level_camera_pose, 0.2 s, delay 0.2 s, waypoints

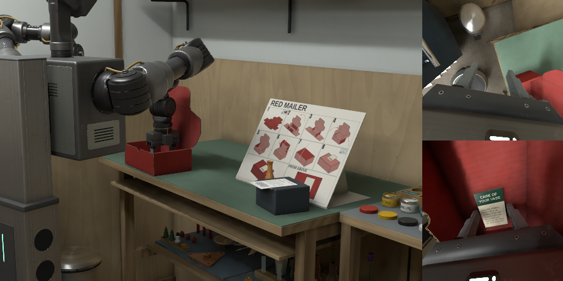R -171 509 2201, 0 100 -1, 83 0 55, 61. L -480 326 2377, 16 97 20, 98 -18 8, 64. Base. Camera 530, 0 19 98, 100 0 0
R457627800500600499583500555061 L380581844516597520598482508064 B500500500

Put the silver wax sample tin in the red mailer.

R457624800500600500583500556066
